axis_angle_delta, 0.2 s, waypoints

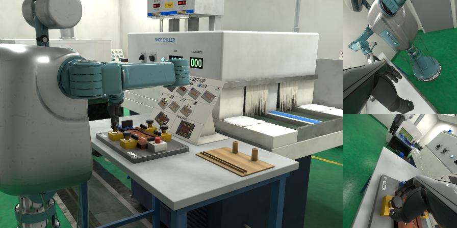R 392 54 84, 0 -1 -100, 70 72 -1, 38, tips 15 20 124, 24 74 126, 6 74 125. L 419 422 152, 0 0 -100, 43 90 0, 64, tips 15 -7 124, 21 -87 126, 4 -86 125. Base. Camera -454 -997 442, 74 64 -23, 66 -75 1

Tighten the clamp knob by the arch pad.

right position: 0.1 0.0 0.1; rotation: 0.02 0.01 1.00 23.2; gripper: 3.8; thumb: 0.0 0.0 0.0; index: -0.1 0.1 0.0; middle: 0.0 0.0 0.1
left position: 0.0 0.0 0.0; gripper: 6.5; thumb: 0.0 0.0 0.0; index: 0.0 0.0 0.0; middle: 0.0 0.0 0.0
base: 0.0 0.0 0.0
